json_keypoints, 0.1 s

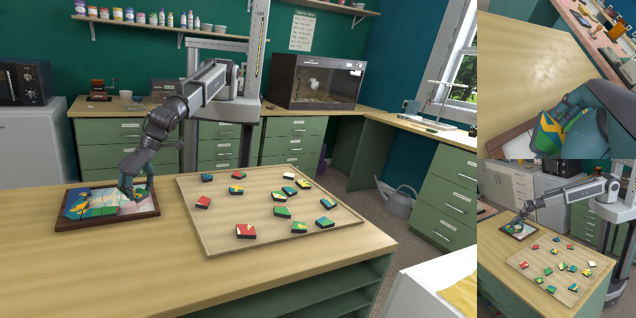R 732 -151 74, 0 0 -100, 82 -57 -1, 41, tips 15 16 122, 24 73 123, 6 71 122, -8 29 64, -17 31 56. Base. Camera 1405 136 490, -92 0 -38, -4 100 9
{"arm": {"points": [732.4, -151.4, 194.0, 707.1, -133.6, 74.1, 756.9, -168.2, 73.8], "thumb": [15.0, 16.3, 122.0], "index": [24.1, 72.6, 123.0], "middle": [5.9, 71.2, 122.5], "ring": [-7.9, 29.0, 64.0], "little": [-16.8, 31.3, 56.0]}, "base": [0.0, 0.0, 0.000]}

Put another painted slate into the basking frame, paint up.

{"arm": {"points": [734.2, -178.8, 194.1, 717.2, -163.2, 74.1, 749.7, -195.4, 74.0], "thumb": [16.2, 27.9, 119.9], "index": [23.4, 65.0, 122.0], "middle": [5.6, 66.8, 121.1], "ring": [-8.2, 29.4, 62.3], "little": [-16.2, 31.4, 57.1]}, "base": [0.1, 0.1, 0.000]}
